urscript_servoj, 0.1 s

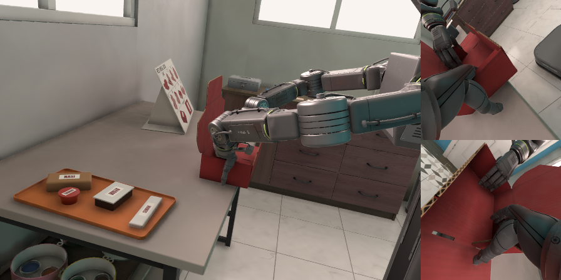R joints 72 36 -96 86 82 -28 -29, 580 -69 829, 28 2 -96, 29 95 10, 81, tips 13 -10 103, 18 85 105, 3 84 106, -10 83 103, -23 85 87. L joints 78 36 -100 75 112 -54 -66, 541 133 819, 3 13 -99, 6 99 13, 58, tips 12 -11 105, 18 -87 104, 3 -76 105, -10 -72 102, -23 -85 88. Torso joints 712. Base. Camera 407 1018 1261, 21 -92 -34, -96 -26 12
servoj([1.2546, 0.6335, -1.6699, 1.4948, 1.4285, -0.4856, -0.5112]) # right
rq_move(0) # right
set_thumb([0.013, -0.010, 0.103]) # right
set_index([0.018, 0.085, 0.105]) # right
set_middle([0.003, 0.084, 0.106]) # right
set_ring([-0.010, 0.083, 0.103]) # right
set_little([-0.023, 0.085, 0.087]) # right
servoj([1.3534, 0.6218, -1.7537, 1.3159, 1.9595, -0.9366, -1.1509]) # left
rq_move(71) # left
set_thumb([0.012, -0.011, 0.105]) # left
set_index([0.018, -0.087, 0.104]) # left
set_middle([0.003, -0.076, 0.105]) # left
set_ring([-0.010, -0.072, 0.102]) # left
set_little([-0.023, -0.085, 0.088]) # left
set_torso([0.712])
set_base([0.000, 0.000, 0.0000])

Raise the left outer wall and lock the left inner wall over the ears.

set_thumb([0.013, -0.011, 0.103]) # right
set_index([0.018, 0.089, 0.105]) # right
set_middle([0.003, 0.090, 0.106]) # right
set_ring([-0.010, 0.090, 0.102]) # right
set_little([-0.023, 0.093, 0.082]) # right
servoj([1.3522, 0.6201, -1.7557, 1.3135, 1.9572, -0.9361, -1.1511]) # left
rq_move(79) # left
set_thumb([0.012, -0.011, 0.104]) # left
set_index([0.018, -0.081, 0.106]) # left
set_middle([0.003, -0.077, 0.105]) # left
set_ring([-0.010, -0.069, 0.102]) # left
set_little([-0.023, -0.082, 0.089]) # left
set_base([0.000, 0.000, -0.0003])
